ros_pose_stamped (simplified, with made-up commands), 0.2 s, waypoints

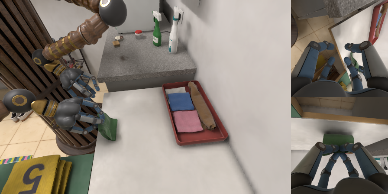R 504 -208 908, 61 38 -69, 5 86 51, 11, tips 0 -16 176, 15 -2 175, -2 14 175, -12 2 175. L 345 -54 885, 67 6 -74, 46 75 47, 53, tips 0 37 179, 37 0 179, 0 -36 179, -37 0 179. Base. Camera 834 -444 1419, -26 62 -74, 94 33 -5
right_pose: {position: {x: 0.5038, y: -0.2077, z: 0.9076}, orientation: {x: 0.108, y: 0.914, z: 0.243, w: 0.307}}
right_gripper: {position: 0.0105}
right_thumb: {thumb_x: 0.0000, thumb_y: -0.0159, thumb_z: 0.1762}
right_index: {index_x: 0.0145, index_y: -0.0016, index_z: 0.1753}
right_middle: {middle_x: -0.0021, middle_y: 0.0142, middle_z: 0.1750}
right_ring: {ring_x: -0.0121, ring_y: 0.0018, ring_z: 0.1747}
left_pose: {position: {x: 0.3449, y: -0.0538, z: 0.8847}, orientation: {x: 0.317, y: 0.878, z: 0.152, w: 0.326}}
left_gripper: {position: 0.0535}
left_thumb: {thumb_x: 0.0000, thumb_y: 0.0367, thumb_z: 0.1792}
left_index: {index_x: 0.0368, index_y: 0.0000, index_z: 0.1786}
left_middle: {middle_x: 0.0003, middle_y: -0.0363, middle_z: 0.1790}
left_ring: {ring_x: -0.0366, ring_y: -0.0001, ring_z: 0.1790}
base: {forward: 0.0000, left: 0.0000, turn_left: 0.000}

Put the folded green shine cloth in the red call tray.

right_pose: {position: {x: 0.5157, y: -0.2027, z: 0.9206}, orientation: {x: 0.100, y: 0.917, z: 0.241, w: 0.302}}
right_gripper: {position: 0.0000}
right_thumb: {thumb_x: 0.0000, thumb_y: -0.0124, thumb_z: 0.1742}
right_index: {index_x: 0.0081, index_y: 0.0004, index_z: 0.1720}
right_middle: {middle_x: 0.0004, middle_y: 0.0087, middle_z: 0.1719}
right_ring: {ring_x: -0.0077, ring_y: 0.0002, ring_z: 0.1716}
left_pose: {position: {x: 0.3449, y: -0.0535, z: 0.8843}, orientation: {x: 0.318, y: 0.879, z: 0.149, w: 0.324}}
left_gripper: {position: 0.0533}
left_index: {index_x: 0.0369, index_y: 0.0000, index_z: 0.1786}
left_middle: {middle_x: 0.0003, middle_y: -0.0359, middle_z: 0.1790}
left_ring: {ring_x: -0.0367, ring_y: -0.0001, ring_z: 0.1790}
base: {forward: -0.0002, left: 0.0000, turn_left: 0.000}
